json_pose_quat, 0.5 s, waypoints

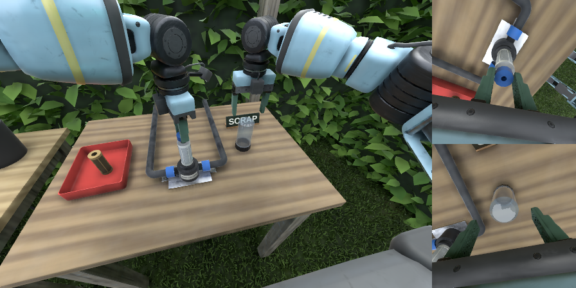R 624 -219 169, 0 -1 -100, -7 -100 1, 85. L 532 2 183, -1 1 -100, -96 -27 0, 29. Base. Camera 203 -17 451, 70 -15 -69, -21 -98 0
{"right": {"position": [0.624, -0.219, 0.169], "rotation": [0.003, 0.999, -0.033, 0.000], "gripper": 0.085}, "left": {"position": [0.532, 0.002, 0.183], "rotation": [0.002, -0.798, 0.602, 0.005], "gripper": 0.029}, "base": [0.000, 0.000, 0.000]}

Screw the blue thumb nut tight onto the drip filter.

{"left": {"position": [0.532, 0.002, 0.176], "rotation": [-0.001, -0.537, 0.843, 0.002], "gripper": 0.000}}
